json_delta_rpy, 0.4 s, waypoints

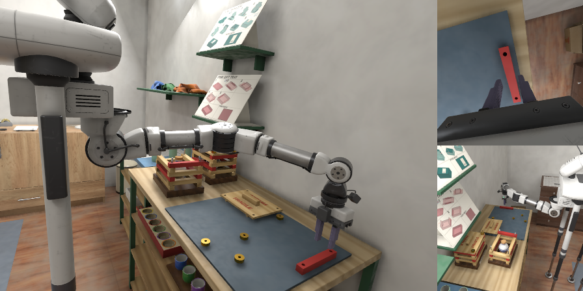R 776 -403 83, 0 0 -100, -1 -100 0, 34. Base. Camera 116 -753 490, 55 80 -21, 83 -55 9

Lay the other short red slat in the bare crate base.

{"arm": {"position": {"x": 0.8, "y": 0.6, "z": -55.6}, "rotation": {"roll": -0.1, "pitch": 0.0, "yaw": 0.0}}, "base": {"forward": -0.1, "left": 0.0, "turn_left": 0.0}}
